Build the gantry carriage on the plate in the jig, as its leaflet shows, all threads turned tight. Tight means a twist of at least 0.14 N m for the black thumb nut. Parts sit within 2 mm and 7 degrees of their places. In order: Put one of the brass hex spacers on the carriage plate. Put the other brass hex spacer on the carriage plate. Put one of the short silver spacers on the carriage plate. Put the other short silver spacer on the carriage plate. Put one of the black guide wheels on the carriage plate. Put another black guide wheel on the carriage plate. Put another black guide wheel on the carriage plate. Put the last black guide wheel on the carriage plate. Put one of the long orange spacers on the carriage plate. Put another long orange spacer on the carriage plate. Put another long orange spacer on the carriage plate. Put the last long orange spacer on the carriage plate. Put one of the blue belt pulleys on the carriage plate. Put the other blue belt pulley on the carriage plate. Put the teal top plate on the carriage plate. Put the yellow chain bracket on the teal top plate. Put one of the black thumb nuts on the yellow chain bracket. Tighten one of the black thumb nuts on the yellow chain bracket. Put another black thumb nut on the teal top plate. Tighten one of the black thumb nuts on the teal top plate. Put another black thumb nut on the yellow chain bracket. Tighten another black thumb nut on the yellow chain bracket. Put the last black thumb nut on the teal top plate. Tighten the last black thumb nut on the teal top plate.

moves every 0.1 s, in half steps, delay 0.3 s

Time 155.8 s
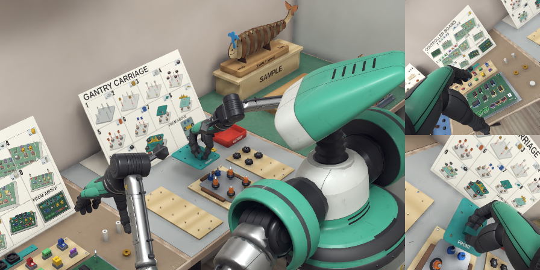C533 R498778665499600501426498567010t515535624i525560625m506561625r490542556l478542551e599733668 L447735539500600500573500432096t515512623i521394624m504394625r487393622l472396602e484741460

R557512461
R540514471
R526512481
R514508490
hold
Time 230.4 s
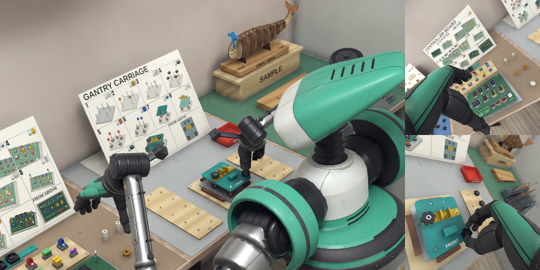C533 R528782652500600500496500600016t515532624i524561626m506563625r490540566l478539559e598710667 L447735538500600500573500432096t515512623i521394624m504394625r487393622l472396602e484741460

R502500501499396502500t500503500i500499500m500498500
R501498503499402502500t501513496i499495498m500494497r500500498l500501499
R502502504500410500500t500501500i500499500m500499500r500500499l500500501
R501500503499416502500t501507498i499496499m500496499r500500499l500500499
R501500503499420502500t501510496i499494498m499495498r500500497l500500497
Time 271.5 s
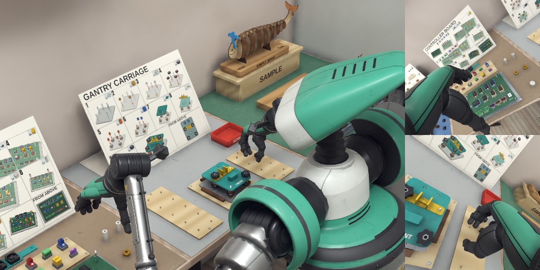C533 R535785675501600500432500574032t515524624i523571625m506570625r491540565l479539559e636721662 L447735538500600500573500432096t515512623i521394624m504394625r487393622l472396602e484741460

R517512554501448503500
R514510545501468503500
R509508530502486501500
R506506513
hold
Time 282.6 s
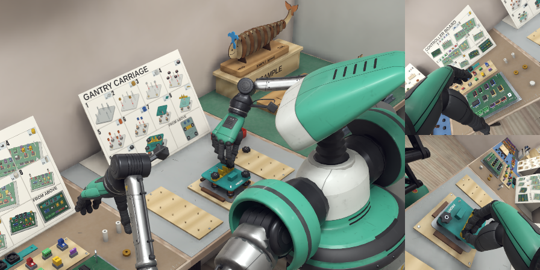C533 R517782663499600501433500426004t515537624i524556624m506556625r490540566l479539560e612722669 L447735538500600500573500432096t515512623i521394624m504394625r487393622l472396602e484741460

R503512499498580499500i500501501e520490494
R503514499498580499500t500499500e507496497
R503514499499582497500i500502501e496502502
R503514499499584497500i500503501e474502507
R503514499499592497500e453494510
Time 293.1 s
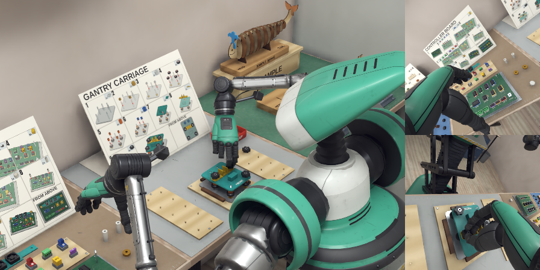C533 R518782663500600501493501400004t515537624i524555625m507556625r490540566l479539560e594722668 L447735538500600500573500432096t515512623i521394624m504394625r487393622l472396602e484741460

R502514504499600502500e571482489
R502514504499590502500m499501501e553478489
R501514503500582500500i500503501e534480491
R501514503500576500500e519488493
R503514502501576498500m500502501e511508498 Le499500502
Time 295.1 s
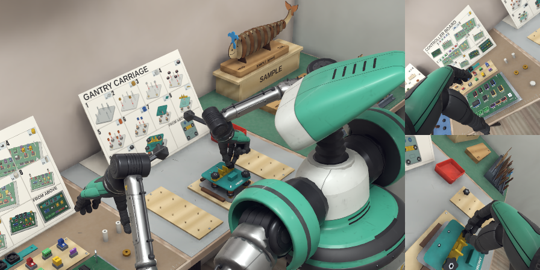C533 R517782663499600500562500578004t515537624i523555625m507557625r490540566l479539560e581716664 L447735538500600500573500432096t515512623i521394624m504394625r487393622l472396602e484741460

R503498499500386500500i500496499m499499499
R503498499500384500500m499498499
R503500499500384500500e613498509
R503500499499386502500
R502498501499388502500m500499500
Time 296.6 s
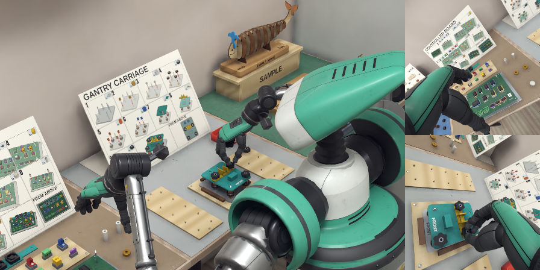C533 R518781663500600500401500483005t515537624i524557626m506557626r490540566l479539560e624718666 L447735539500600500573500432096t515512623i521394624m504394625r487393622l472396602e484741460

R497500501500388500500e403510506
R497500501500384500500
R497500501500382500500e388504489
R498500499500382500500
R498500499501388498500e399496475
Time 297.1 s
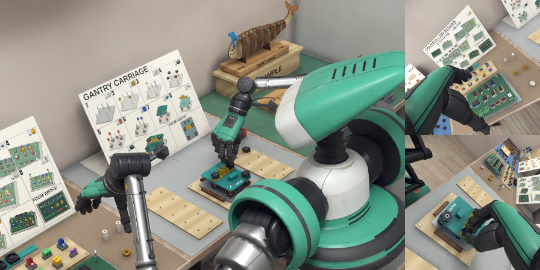C533 R518781664500600501452501412005t515537624i524557626m506557626r490540566l479539560e606721669 L447735539500600500573500432096t515512623i521394624m504394625r487393622l472396602e484741460

R498500499502428497500
R499498502502472497500
hold
hold
R503510499
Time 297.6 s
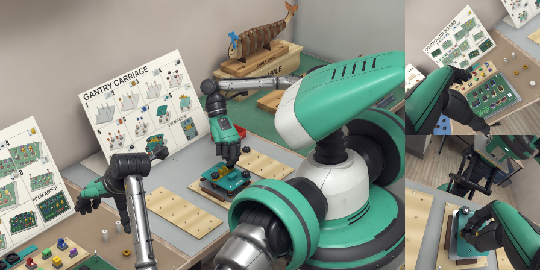C533 R517781663499600500545500411005t515537624i524557626m506557626r490540566l479539560e581721664 L447735538500600500573500432096t515512623i521394624m504394625r487393622l472396602e484741460

R501516498502508501500
R500514500502550501500
R501514503502592501500e574504522
R502514504500612500500e598496521
R502514504500618500500i499502501m500502501
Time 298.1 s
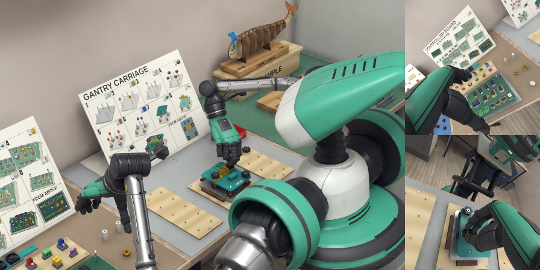C533 R517782664499600500545501411004t515537624i524556625m506556625r490540566l479539560e581722664 L447735538500600500573500432096t515512623i521394624m504394625r487393622l472396602e484741460

R502514504500620500500
R502514504502618501500m501502501e608492499
R501514506502608501500i500502501e591486492
R501514506500596500500i500502501e569482490
R502514504500588500500i500502501e550478489
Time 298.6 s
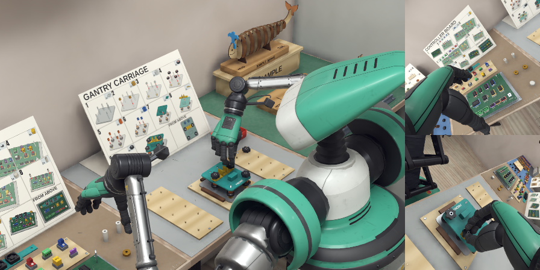C533 R518782663500600501451501413004t515537624i523555625m506556625r490540566l479539560e606721669 L447735538500600500573500432096t515512623i521394624m504394625r487393622l472396602e484741460

R502514504500582500500e537480491
R502514504500576500500e522488493
R503514502500574500500e513506499 Le500502500
R503514502501578498500i500503500m500502500e502522501
R502514504501584498500m499501500e487514506
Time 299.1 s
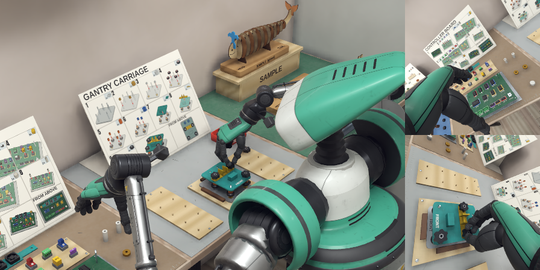C533 R518782663500600500402500482004t515537624i523556625m507556625r490540566l479539560e623716666 L447735538500600500573500432096t515512623i521394624m504394625r487393622l472396602e484741460

R502514504499592497500e463502509
R502514501498602499500i500502501e436488511
R502514501501610498500
R502514501499614497500m500501501
R502514501499618497500e384498499
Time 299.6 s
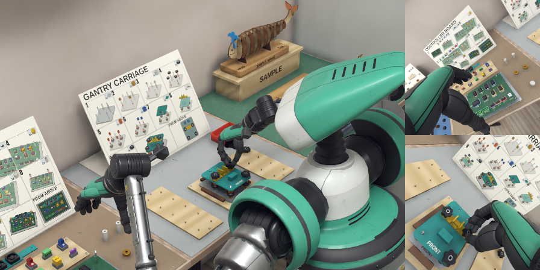C533 R518782663500600500416500554005t515537624i523557625m506557625r490540566l479539560e621717667 L447735538500600500573500432096t515512623i521394624m504394625r487393622l472396602e484741460

R502514501499618497500e385502490
R502514501499618497500e394514483
R502512501498618496500i501503502m501501502e409512479
R503508499499600497500e429514480
R501500498498554499500i501504502m501502502e464508489
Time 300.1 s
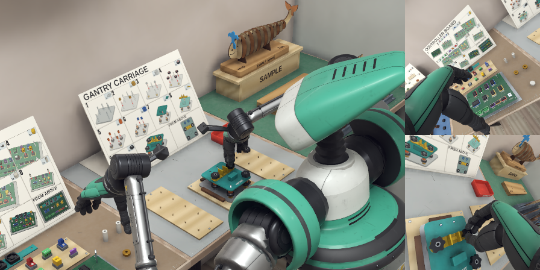C533 R517782663498600500505500600004t515537624i523556625m506556625r490540566l479539560e594715667 L447735538500600500573500432096t515512623i521394624m504394625r487393622l472396602e484741460

R503496499498500499500
R504496501500444500500
R504498501500406500500i500499499m500500499e561480516
R503498499500392500500
R503498499499390502500i500498499e597492516
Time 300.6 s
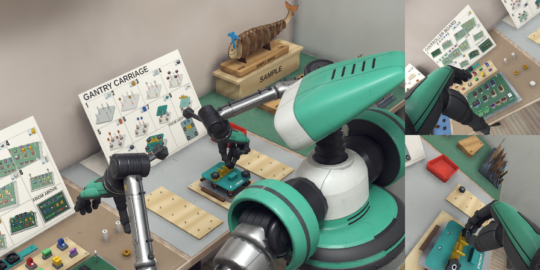C533 R517782663500600499563501578006t515537624i524558627m507557627r490540566l479539560e581717664 L447735539500600500573500432096t515512623i521394624m504394625r487393622l472396602e484741460

R503498499499390502500
R503500499500390500500m500499500e609506504
R502500501500390500500
R501500503499392502500e592512491
R502500504499402502500
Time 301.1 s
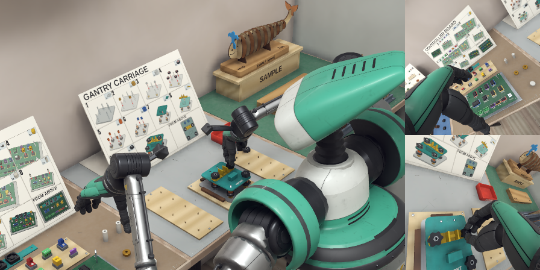C533 R518781663500600499472501596005t515537624i524557626m507557626r490540566l479539560e603714668 L447735539500600500573500432096t515512623i521394624m504394625r487393622l472396602e484741460

R502498504499410502500
R501500503497416501500
R499500504497420501500
R499500504499420502500
R498498503499418502500
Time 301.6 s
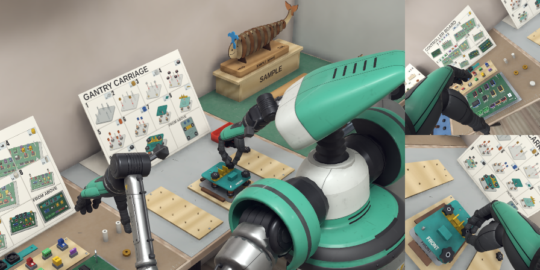C533 R518781663501600501405501532005t515537624i524557626m507556626r490540566l479539560e624717666 L447735539500600500573500432096t515512623i521394624m504394625r487393622l472396602e484741460

R496498502499416502500e465532510
R499498502499410502500
R499502502500400500500
R497498501500392500500
R498500499500388500500
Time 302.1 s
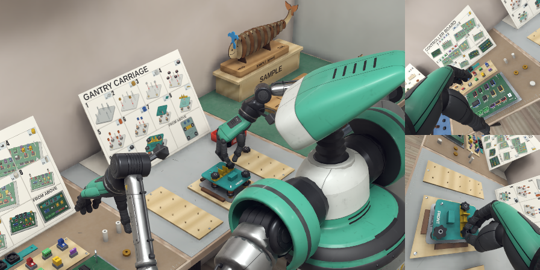C533 R518781664500600501409500458005t515537624i524557626m507556626r490540566l479539560e621721667 L447735538500600500573500432096t515512623i521394624m504394625r487393622l472396602e484741460

R497500501500388500500e392502494
R497500501501390498500
R497498501501410498500e414488482
R500500500501454498500
R502498501503486499500
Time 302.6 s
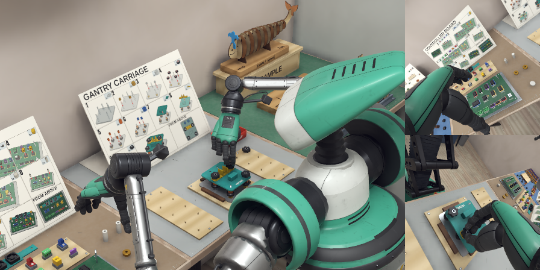C533 R517781664498600500485500401005t515537624i524557626m507556626r490540566l479539560e597726668 L447735539500600500573500432096t515512623i521394624m504394625r487393622l472396602e484741460

hold
hold
R500510500
R500518500501508498500
R500514500501550498500
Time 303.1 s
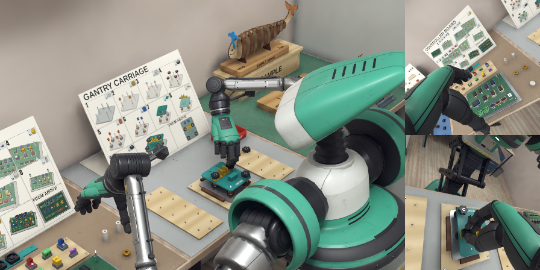C533 R517781664499600500527501404005t515537624i524557626m507556626r490540566l479539560e586724666 L447735539500600500573500432096t515512623i521394624m504394625r487393622l472396602e484741460

R501514503501594498500i499501500m500501500e580502516
R502514504500614500500e607498515
R502514504500618500500i499502501m499503501e613494507
R502514504500618500500i500502501e608492499
R501512506502616501500e594488492
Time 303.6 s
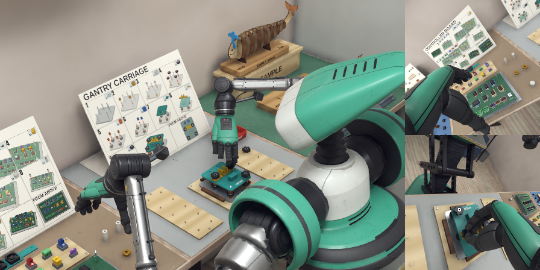C533 R517782663500600501492501400003t515537624i524555625m507555625r490540566l479539560e594725668 L447735538500600500573500432096t515512623i521394624m504394625r487393622l472396602e484741460

R502514504502604501500i500502501m500502501
R502514504499590502500i500503501
R502514504500582500500m501502501
R502514504500580500500
R503514502500580500500
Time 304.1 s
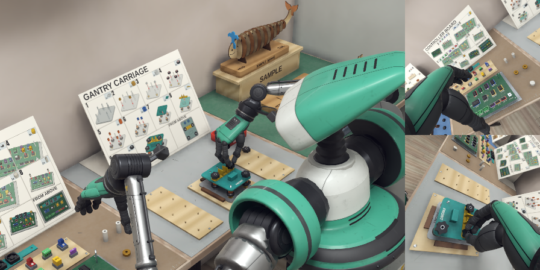C533 R518782663500600501410501457004t515537624i523556625m506556625r490540566l479539560e620721667 L447735538500600500573500432096t515512623i521394624m504394625r487393622l472396602e484741460

R503514502499580497500
R502514501499588497500i501503501
R502514501499596497500
R502514501498604499500i501503501e426494511
R502514501498612499500i500503502e401492509
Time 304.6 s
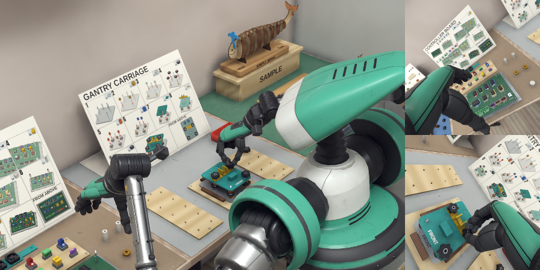C533 R518782663499600500404499529005t515537624i523556625m506557625r490540566l479539560e625720666 L447735538500600500573500432096t515512623i521394624m504394625r487393622l472396602e484741460

R502514501499618497500e385496504
R502514501499618497500m500501502e385504497
R502514501499618497500e391508488
R502514501498616496500e396502480
R502508501498584496500i501505501e428498482
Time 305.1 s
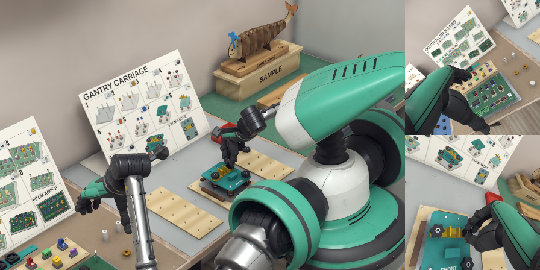C533 R517782663498600499471500596004t515537624i523555625m506557625r490540566l479539560e604718669 L447735538500600500573500432096t515512623i521394624m504394625r487393622l472396602e484741460

R503498499499536497500e472494491
R504496501500476500500i501505501m500502501
R504498501500422500500i501502500
R504498501500394500500i500498499m500500499e587486516
R503498499500388500500i499497499
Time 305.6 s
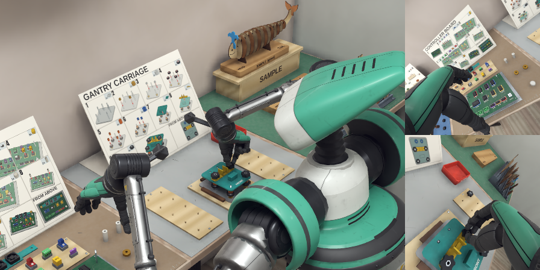C533 R517782663499600500549501587005t515537624i524558626m506557626r490540566l479539560e584718665 L447735538500600500573500432096t515512623i521394624m504394625r487393622l472396602e484741460

R503498499499388502500m500499499e613502507
R502498501499386502500
R502498501500390500500i500499500
R502500501499398502500e579510489
R501498503499404502500
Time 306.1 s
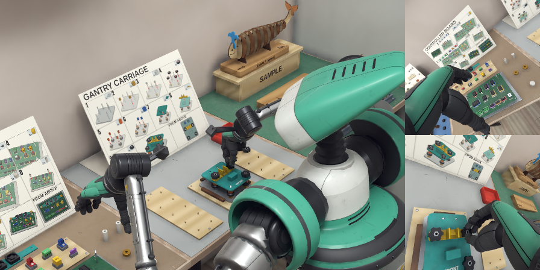C533 R518782663500600499461501592005t515537624i524557626m506557625r490540566l479539560e607716668 L447735538500600500573500432096t515512623i521394624m504394625r487393622l472396602e484741460

R501498503499414502500
R499498504499420502500
R499498504499422502500
R498498503499420502500
R499500502499418502500
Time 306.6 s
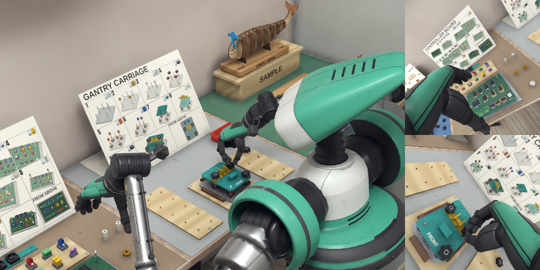C533 R518782663501600500403501524005t515537624i524556626m506557625r490540566l479539560e625718666 L447735538500600500573500432096t515512623i521394624m504394625r487393622l472396602e484741460

R499500502498410499500e457526510
R499500502498400499500
R497500501499392502500
R497498501499388502500e400508504
R497500501500386500500
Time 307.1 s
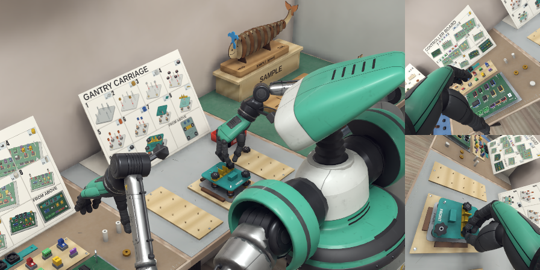C533 R518781664501600501414501450005t515537624i524556626m506557625r490540566l479539560e619722668 L447735539500600500573500432096t515512623i521394624m504394625r487393622l472396602e484741460

R497500501501386498500e387498486
R498500499501416498500
R498498499501462498500e462490492
hold
hold
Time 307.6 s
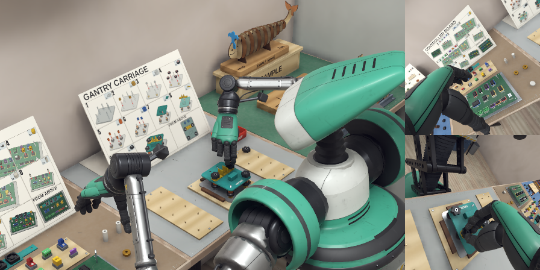C533 R517782664499600500499500400005t515537624i524556626m506557625r490540566l479539560e593726668 L447735539500600500573500432096t515512623i521394624m504394625r487393622l472396602e484741460

hold
hold
R500510500
R502516501502508501500
R502514501502546501500
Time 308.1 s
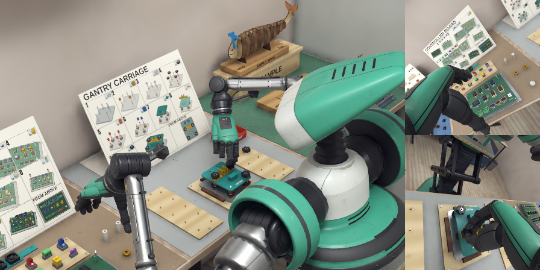C533 R517781664500600500516500401005t515537624i524556626m506557625r490540566l479539560e588724667 L447735539500600500573500432096t515512623i521394624m504394625r487393622l472396602e484741460

R501514503500586500500e578500512
R502514504500606500500e601496511
R502514504500612500500i500503501e608496503
R502514504500612500500e603494496
R502514504500610500500i501504501m500501501e588488490
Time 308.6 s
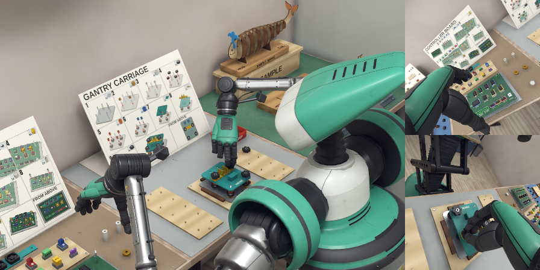C533 R517782663500600501484501401003t515537624i523554625m506556625r490540566l479539560e597725668 L447735538500600500573500432096t515512623i521394624m504394625r487393622l472396602e484741460

R503514502500600500500
R503514502500590500500
R503514502501584498500i501504501m500501501
R504514501501580498500
R503514499498580499500i500504502
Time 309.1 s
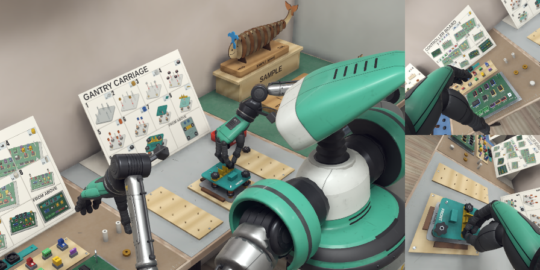C533 R518782663500600501408500460004t515537624i524555625m506556625r490540566l479539560e620722667 L447735538500600500573500432096t515512623i521394624m504394625r487393622l472396602e484741460

R503514499498584499500
R503514499498590499500
R502514501499598497500i501505502m500501501
R502514501499606497500m500501501e416492512
R500514500501610498500e396490509
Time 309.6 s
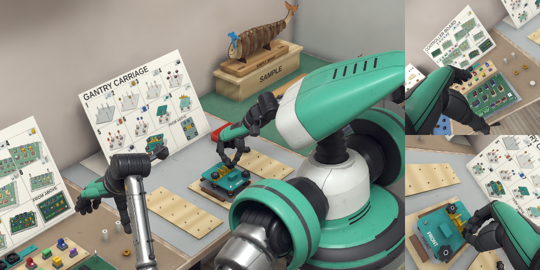C533 R518782663500600500406500534004t515537624i523556625m506556625r490540566l479539560e624720666 L447735538500600500573500432096t515512623i521394624m504394625r487393622l472396602e484741460

R501514503499612497500e389498502
R502514501498612499500e392506494
R504514498498612499500i500502500e394512486
R506512494498598496500i500497499e411498483
R507504493498556496500m499497500e449484486
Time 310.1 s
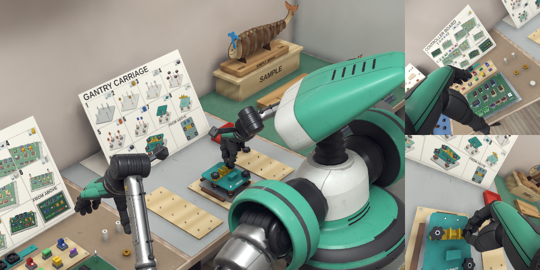C533 R517782663499600500475500597006t515537624i524557626m506558625r490540566l479539560e603718669 L447735538500600500573500432096t515512623i521394624m504394625r487393622l472396602e484741460

R506498494498506499500t500495501i500503499m499501500e493480496
R506498494498448499500t500490500i499509499m499507499e541480507
R506498499498406499500t500489500i500510499m500510499e575486513
R504498501499390502500t500493500i500507500
R502500501499388502500m500502500e612506508
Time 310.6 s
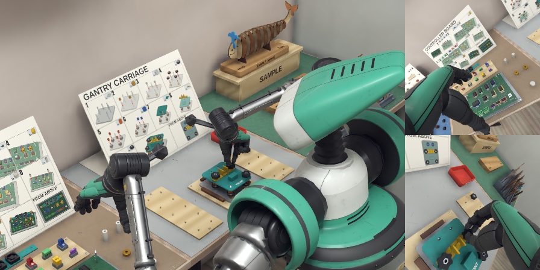C533 R517782663500600500536500593007t515536624i524558626m506559626r490540566l479539560e587716666 L447735539500600500573500432096t515512623i521394624m504394625r487393622l472396602e484741460

R502498501499388502500
R502498501500390500500e600512493
R502498501499396502500
R501496503499406502500
R499496504499438504500
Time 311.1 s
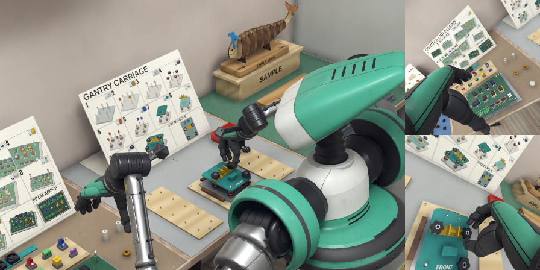C533 R518782663501600499443501582028t515526624i524568625m506568625r490540566l479539560e612715668 L447735539500600500573500432096t515512623i521394624m504394625r487393622l472396602e484741460

R498498503499476504500e509498497
hold
R500498500500500500500
hold
hold
